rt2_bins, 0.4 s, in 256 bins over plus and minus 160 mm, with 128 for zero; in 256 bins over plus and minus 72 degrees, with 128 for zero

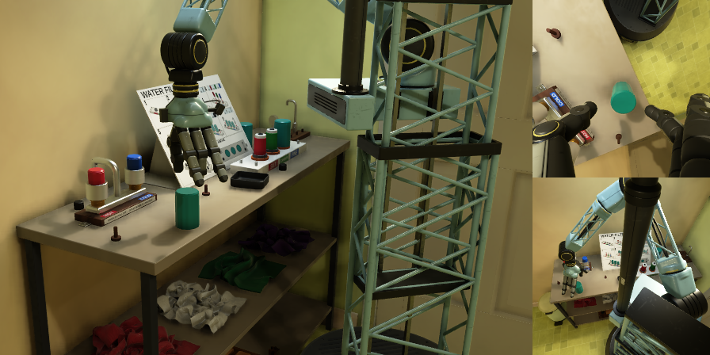R -34 594 989, -3 -1 -100, -94 -33 3, 81, tips 0 -53 175, 30 116 165, 0 51 178, -30 116 165. Camera -1373 762 1400, 92 -25 -30, -25 -97 3

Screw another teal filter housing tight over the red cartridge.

0 122 132 118 128 128 129 119 128 128 128 128 129 128 128 128 128 128 128 128
